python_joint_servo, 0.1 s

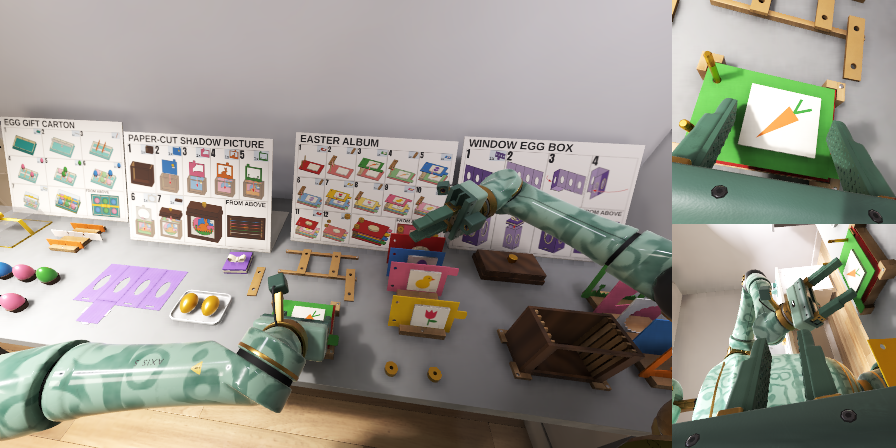R joints 41 69 -31 86 -58 103 -41, 454 -312 200, -4 99 -14, 16 -13 -98, 24. L joints 82 12 -100 117 50 -94 -68, 447 -77 53, 61 -35 -71, -50 -87 0, 77. Torso joints 261. Base. Head -22 39. Camera 178 -33 507, 72 -29 -63, -38 -93 0
right.servo_j([0.717, 1.199, -0.547, 1.503, -1.019, 1.797, -0.712])
right.gripper.move(0.024)
left.servo_j([1.423, 0.207, -1.748, 2.039, 0.881, -1.639, -1.189])
left.gripper.move(0.077)
torso.move(0.261)
base.move(0.000, 0.000, 0.000)
head.move(-0.388, 0.680)

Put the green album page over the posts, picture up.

right.servo_j([0.750, 1.199, -0.560, 1.481, -1.099, 1.826, -0.802])
left.servo_j([1.486, 0.207, -1.689, 2.081, 0.998, -1.698, -1.180])
head.move(-0.387, 0.680)
